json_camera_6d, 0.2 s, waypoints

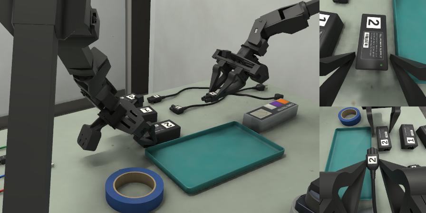R 141 -33 884, -59 81 -3, -56 -38 74, 23. L -36 71 864, 49 57 66, 57 37 -74, 66. Camera 450, 4 -91 -42
{"right": {"position": [0.141, -0.033, 0.884], "rotation": [-0.587, -0.450, -0.673, -0.556, -0.380, 0.739], "gripper": 0.023}, "left": {"position": [-0.036, 0.071, 0.864], "rotation": [0.661, -0.737, 0.141, 0.568, 0.368, -0.736], "gripper": 0.066}}

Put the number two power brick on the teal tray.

{"right": {"position": [0.141, -0.032, 0.884], "rotation": [-0.587, -0.450, -0.673, -0.556, -0.380, 0.739], "gripper": 0.019}, "left": {"position": [-0.036, 0.071, 0.864], "rotation": [0.661, -0.737, 0.141, 0.568, 0.368, -0.736], "gripper": 0.064}}
